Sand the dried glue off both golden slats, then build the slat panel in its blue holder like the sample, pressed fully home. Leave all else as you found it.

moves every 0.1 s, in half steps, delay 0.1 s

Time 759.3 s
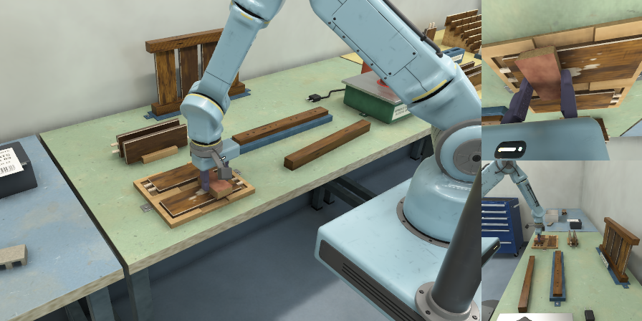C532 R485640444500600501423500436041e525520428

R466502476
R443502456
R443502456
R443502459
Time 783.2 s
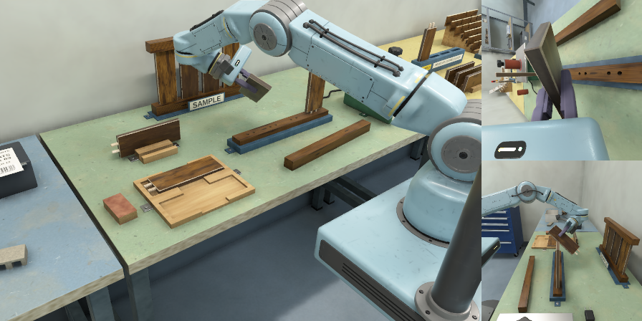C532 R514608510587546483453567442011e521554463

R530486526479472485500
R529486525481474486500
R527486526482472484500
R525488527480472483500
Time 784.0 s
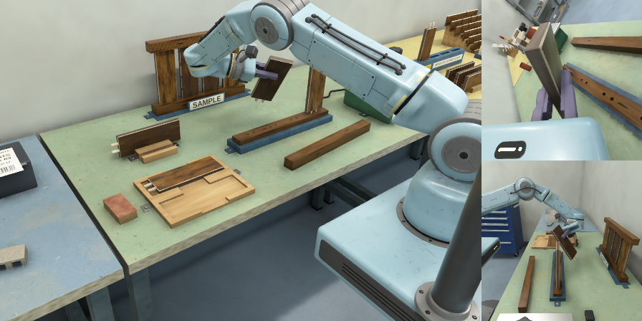C532 R527602522597521511499549413011e521550461

R516492524482474484500
R516492524480472483500
R512492523480474483500
R510494522480474483500
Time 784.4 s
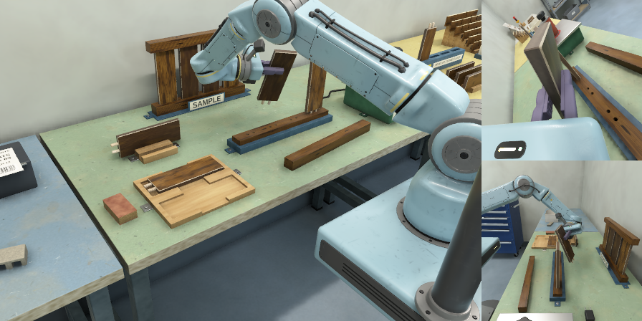C532 R531600528595511530525532409011e522546460

R509496521480474483500
R508496518482474481500e510480498
R505498515482474481500
R505500515482474481500
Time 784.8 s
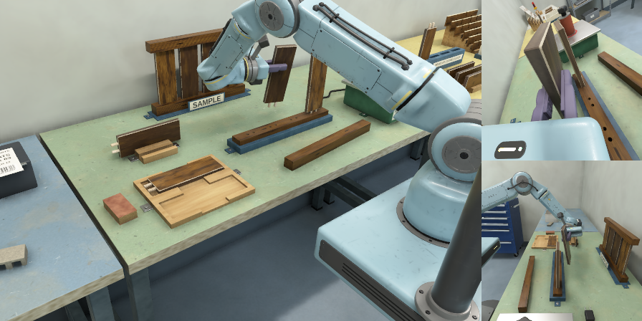C532 R532599532589504545544516412011e523543459

R502502510483474483500
R500502506491484489500
hold
hold
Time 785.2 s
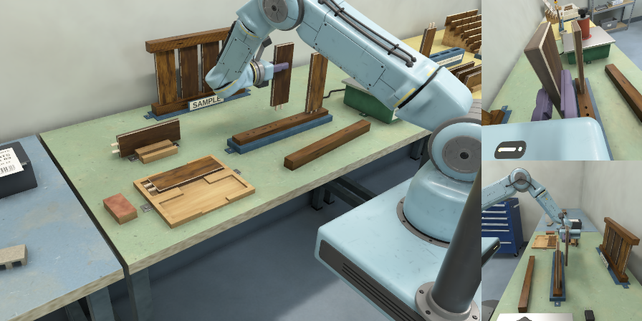C532 R533599535581500559559500419011e524540458

hold
R521504491
R541508483
R548510481501500498500
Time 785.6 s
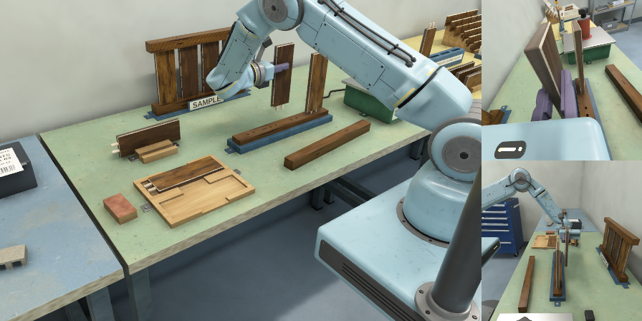C532 R535600534580500559559500420011e524539458

R541510483
R526514488
R514514493
R504516498
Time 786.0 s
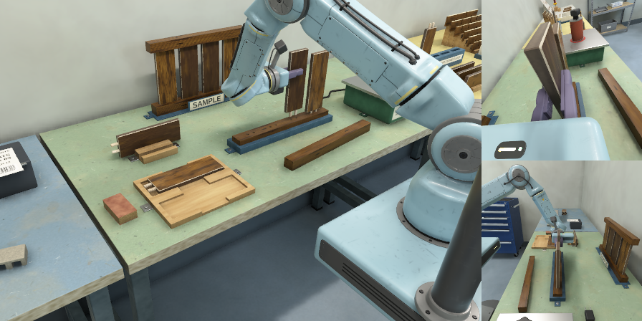C532 R544602530580499560560500420011e527536458

R501516498
R500518500
R500520500
R500516500
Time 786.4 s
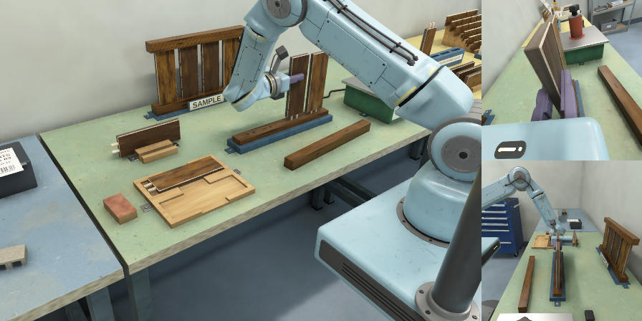C532 R544606530580499560560500420011e525539459

hold
hold
R500504500
R500498500498500499515
hold
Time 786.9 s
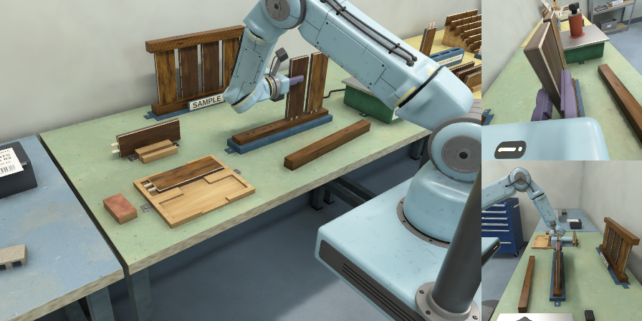C532 R544607530580499560560501420011e525540460

hold
hold
R498498499
R492496488e501494498
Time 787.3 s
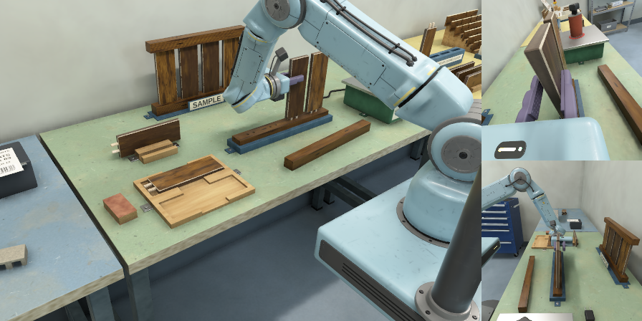C532 R544606530580499560560500420026e525539459

R481494476
R465490464
R450486457499502502500
R450486462490504512500
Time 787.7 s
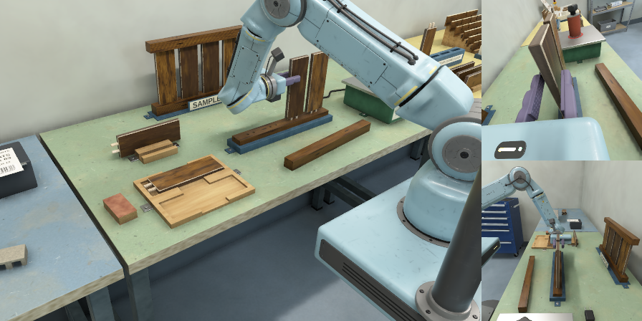C532 R538605524580499559559500420026e523537454

R458490472479506521500
R459488477475506526500
R453488475474504527500
R447486475475504529500
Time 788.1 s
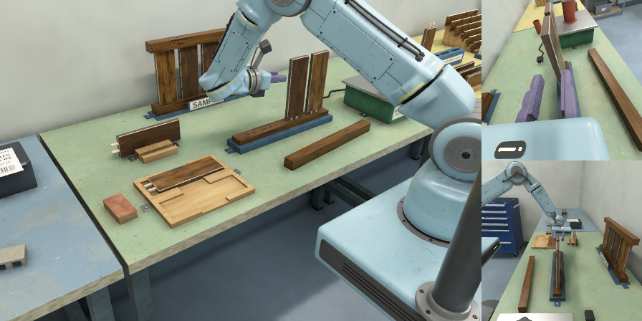C532 R529602518581518556557497418026e526531452

R444488476477504530500
R442492476477502530500
R439494476477502530500e521486510
R437496478477502530500
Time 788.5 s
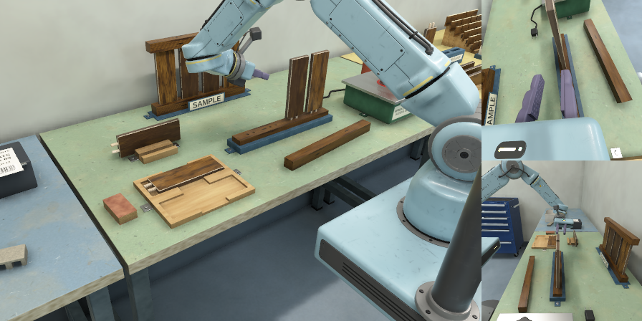C532 R515600512574548547556494417026e532525452

R435498478477502530500
R432502478477502530500
R432508478477502530500
R432512481478502531500
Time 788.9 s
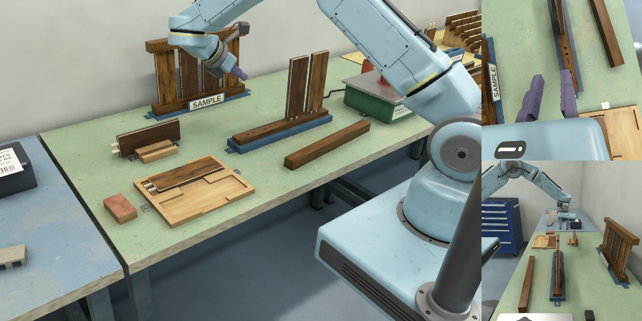C532 R502599507563569537557492418026e533525454

R432512481478500531500
R431516482478500531500
R429522484478502531500
R428526485479502530500
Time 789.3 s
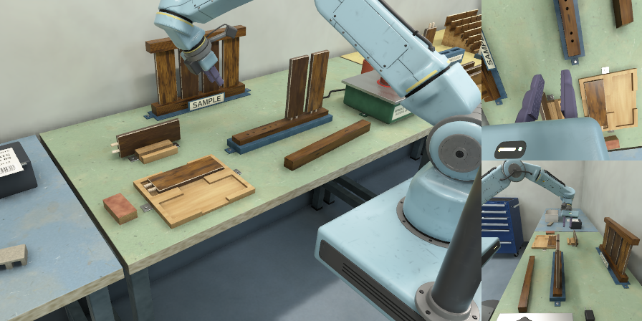C532 R487602503544587523558492419026e533528458

R428530485479500530500
R428534485480500533500
R427536487478502534500
R430540489480502533500
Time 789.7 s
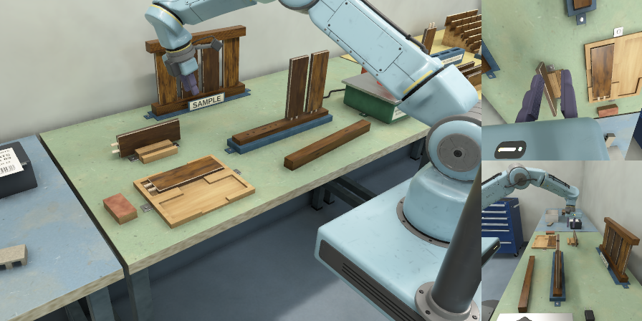C532 R471608500522597508559493420026e531536463

R431546491480502533500
R434548491481502534500e500554537
R439550495481502534500
R449550495482502532500
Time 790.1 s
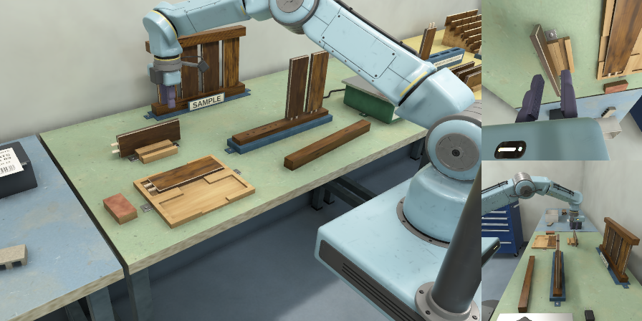C532 R455617497498600493560496420026e530547470

R459544496487502531500
R477528499493502520500
hold
hold
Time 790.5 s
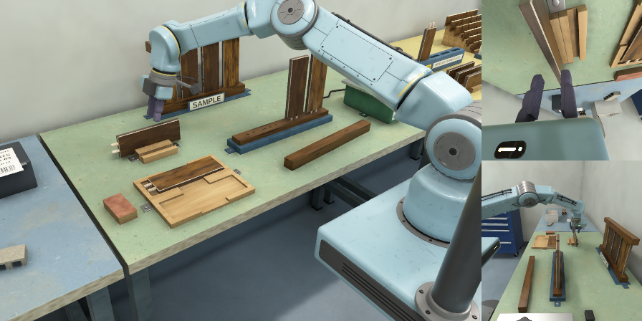C532 R447626497477596483560500420026e531555476

hold
hold
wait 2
R503502500
hold
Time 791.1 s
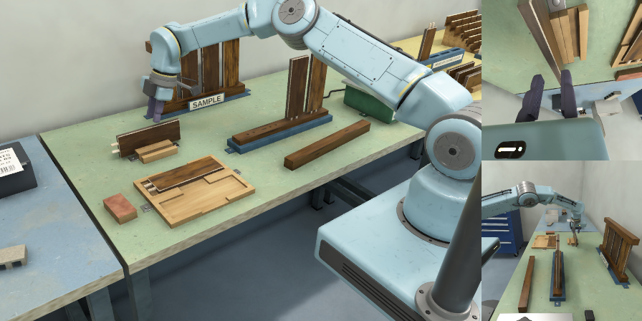C532 R447626497477596483559500420026e532555476

R500500500
hold
hold
R499520502
R499538502
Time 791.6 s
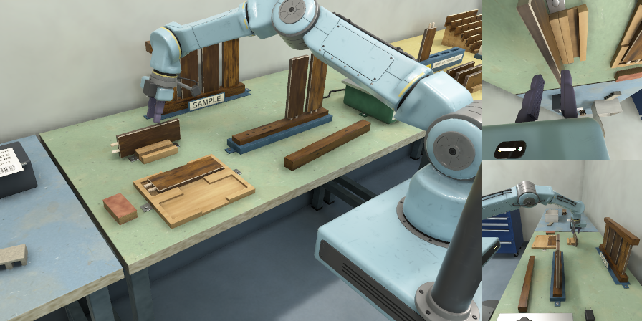C532 R447626497477596483559500420026e532555476

R498550499498502499500
R500548500
R500542500
R499534502500500500488
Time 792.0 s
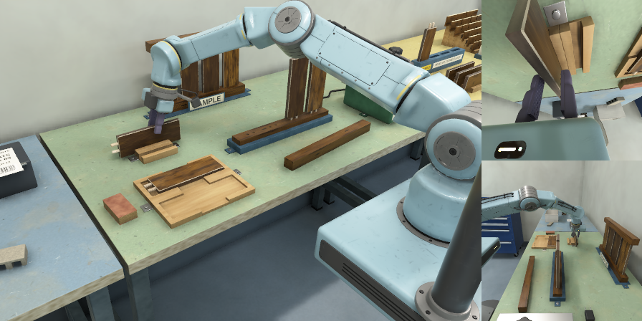C532 R447637497477596483559499419026e530562477

R496518505
R493506508
hold
R499500502
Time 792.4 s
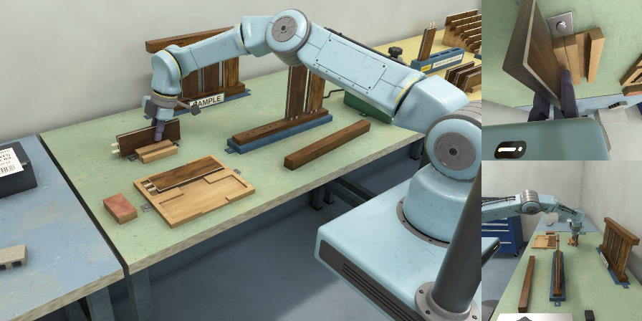C532 R446640498477596483559499419014e529565477

hold
R500500500500500500486
hold
hold
hold
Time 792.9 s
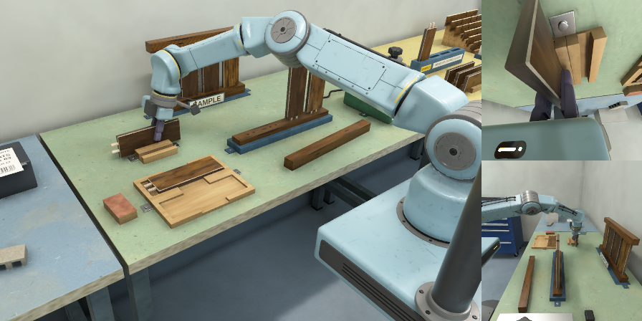C532 R446640498477596483559499419012e529565477

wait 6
R500498500
hold
hold
hold
R500476500
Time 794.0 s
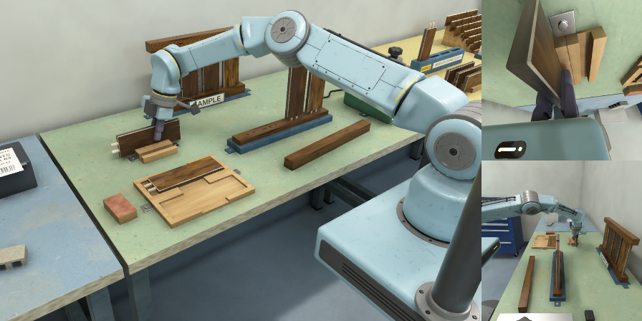C532 R446640498477596483559499419011e529565477

R503452500501500498500
R514440496510500488500
R525442493517498475500
R538444490519500469500
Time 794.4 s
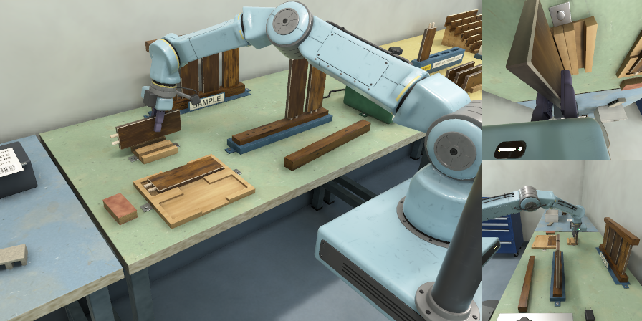C532 R448630497483598487559500419011e528555473

R551448494520500467500
R559454499522500469500
R564458502522500469500
R567462508522500469500
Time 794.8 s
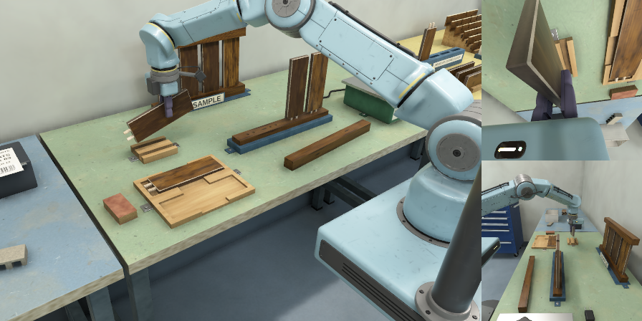C532 R457621496504600501559499419011e528545467

R570464513522500469500
R574468519520500467500
R575470523520500467500e510468482
R577474527522500469500
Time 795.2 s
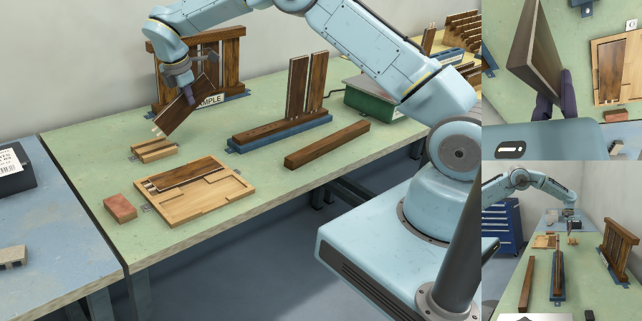C532 R472613499526595517558498419011e529535460

R577476530523500470500
R576478534522500469500
R575480536522500469500
R574484540523500467500
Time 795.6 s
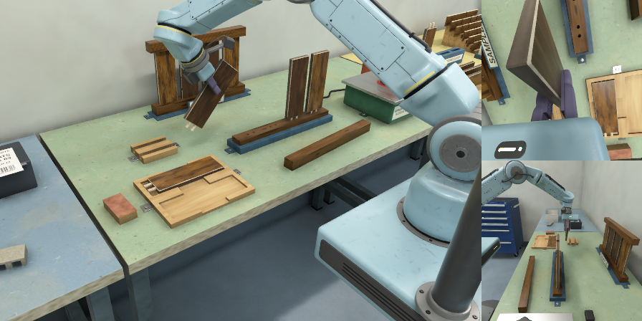C532 R489607505547583531558498418011e531529457

R572486539525500468500
R568488540523498470500
R564490539522498469500
R555494537522498469500
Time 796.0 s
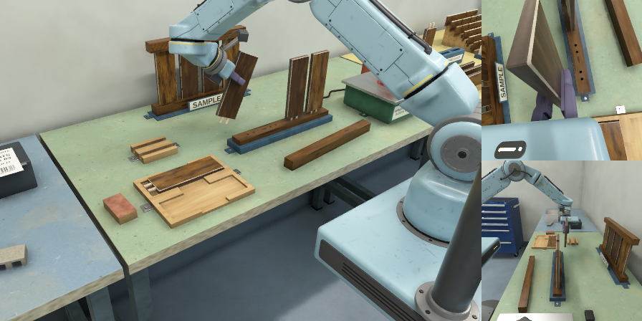C532 R504604514564563544558499418011e530528454

R548498533523498470500
R539500526523498470500
R526502519521498473500e477530496
R512502510513498482500
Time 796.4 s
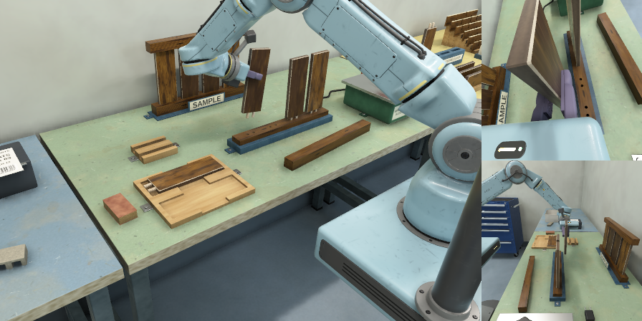C532 R516603522576535555559500419011e525534453

hold
hold
R500500500
R504500498
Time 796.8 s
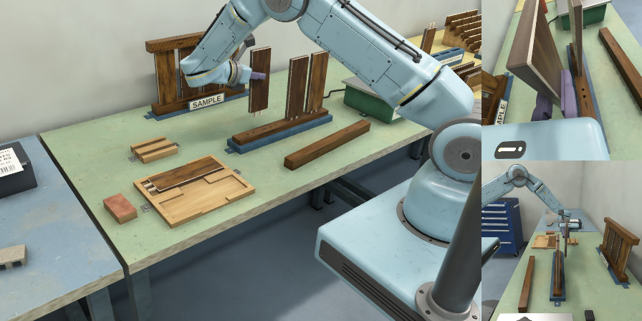C532 R517603523577529557559500419011e524535453

R521506491
R537512485
R544514483
R544512483
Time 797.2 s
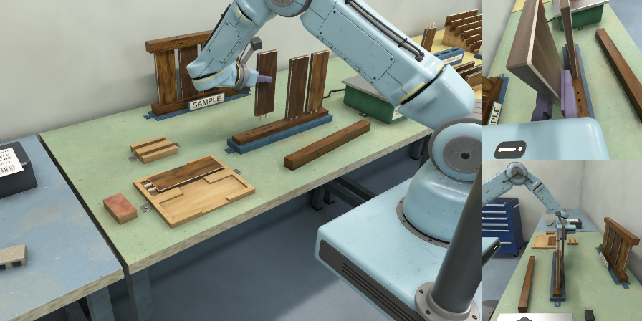C532 R522605520577529557559500419011e525533453

R529514488
R512516495500498500500
R503516500
R500514500
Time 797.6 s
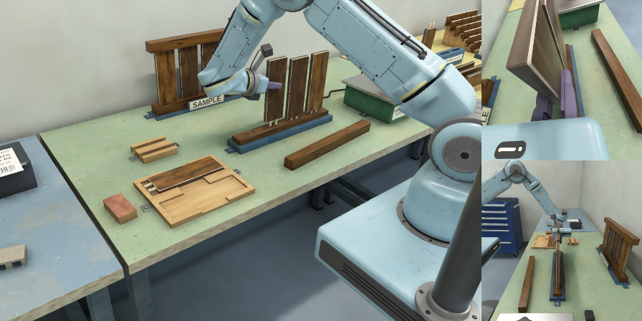C532 R528609518577529557560500420011e527531453

R500518500
R500522500
R500518500500500500500
hold
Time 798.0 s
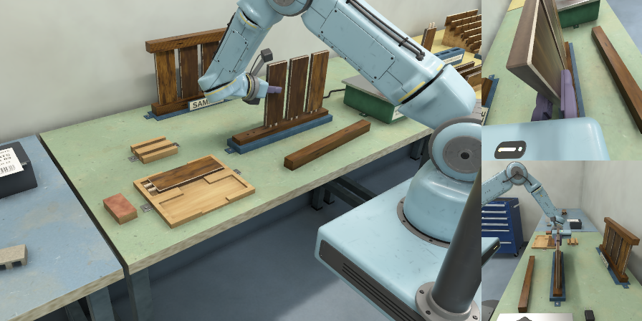C532 R528611518577529557560501420011e526533454

hold
R500506500
R500502500498500499515
R500500500
hold
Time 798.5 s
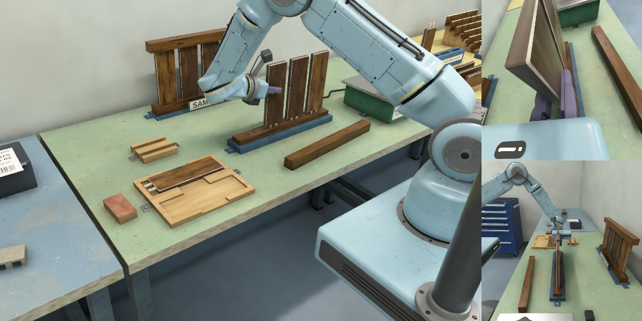C532 R528611518577529557560500420017e526533454

hold
R498500499
R491498489
R481494476
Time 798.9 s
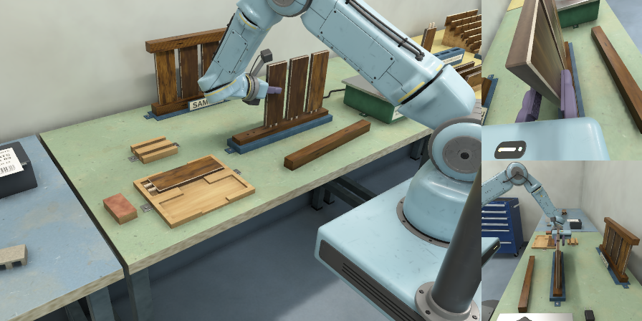C532 R528611518577529557560500420026e526533454

R463488463
R452488458499500502505
R456494465491500513500e505486491
R468502473482500524509
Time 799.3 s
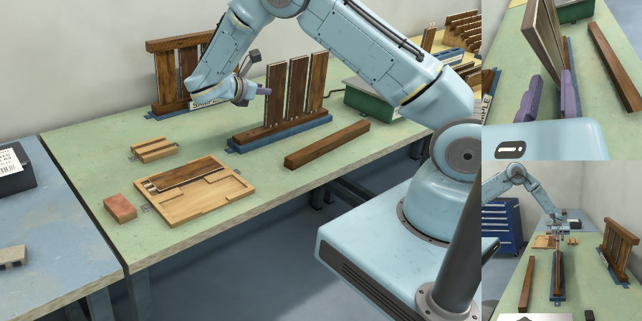C532 R518609509575533557560500420031e524531448

R475508473479500527500
R469514468478500529505
R465516461478502529500
R464518459479502530506
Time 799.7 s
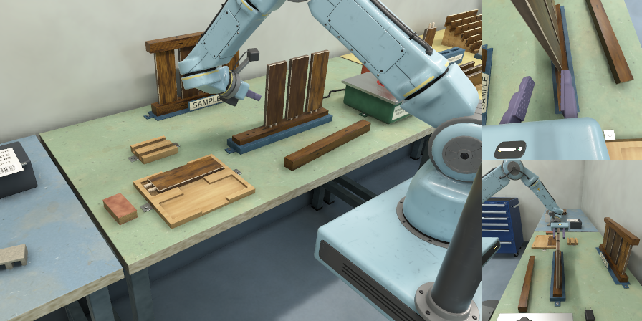C532 R511612502566557549560500420042e530525450

R460520452479500530500
R459522449479500527505
R458526448479500527500
R455528445478500529506
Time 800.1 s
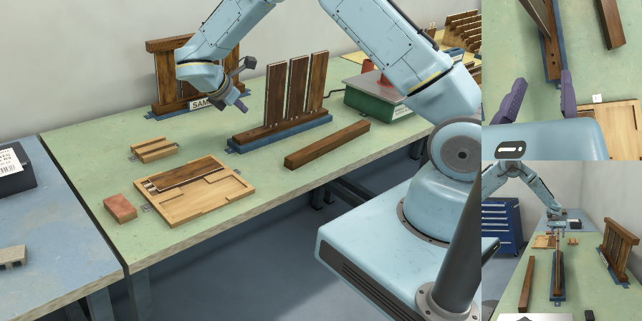C532 R503616493553575540560500420053e533523451

R453526444478500529500e516498519
R455528445478500529505
R456530444478502529500
R456530444479502530506
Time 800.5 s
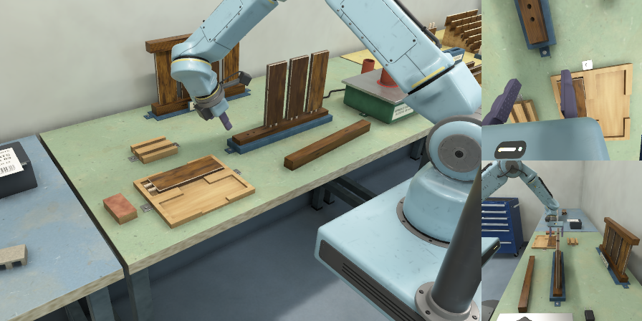C532 R492623478533591524559500420063e536523456

R458530445479500530500
R459530446478500529503
R461530450478500529500
R464530453478500529500
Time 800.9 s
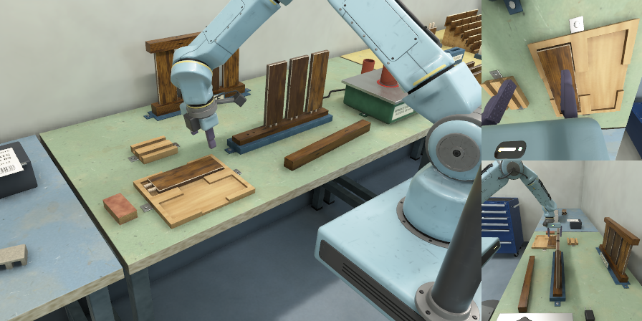C532 R483630466512599509559500420072e538525460

R467526456478500529500
R470526461478500529500
R475524468479500530500
R480522475481500528500
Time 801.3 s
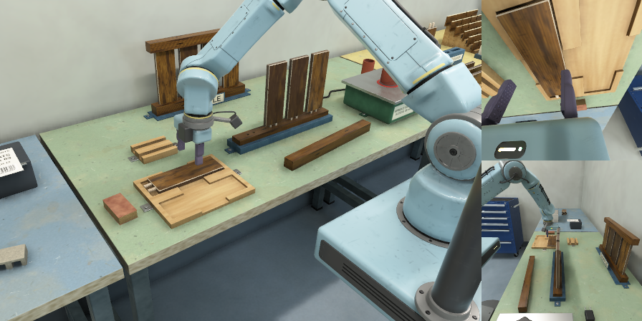C532 R476635458490599493559500420072e540528467

R484520481478500529500
R488516487479500527500
R494508495488500516500
R500502497496500505500
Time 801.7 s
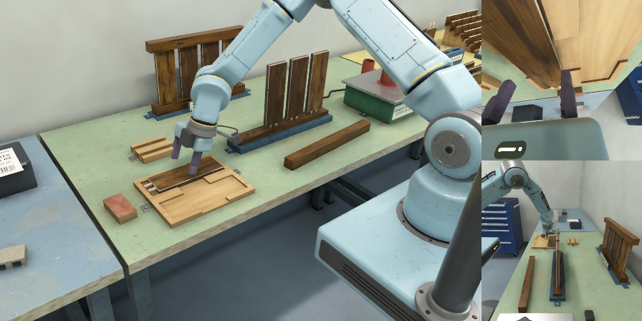C532 R473638455473594480559500420072e545533474

hold
hold
hold
hold
R498516499
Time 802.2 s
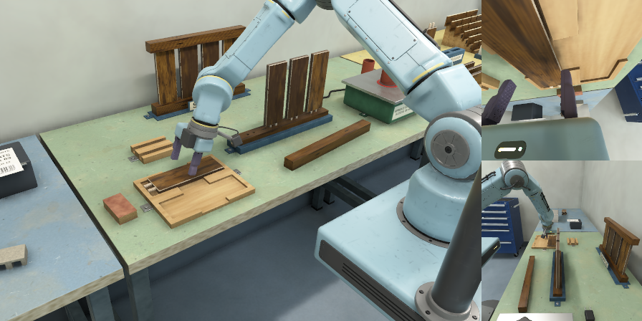C532 R473638454473594480560500420072e545534476

R500530497500502500500
R500532497
R501524498500500500493
R497514503
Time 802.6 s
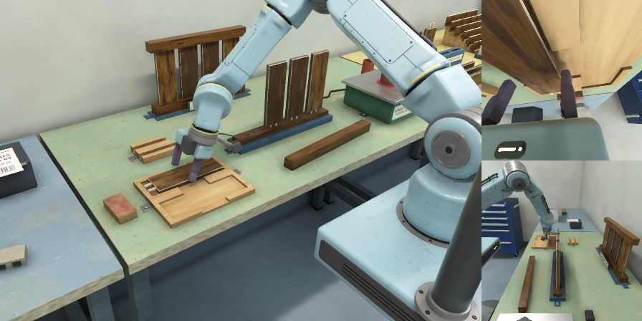C532 R473644454473594480559500419072e542537476

R495504506
R496500505
hold
hold
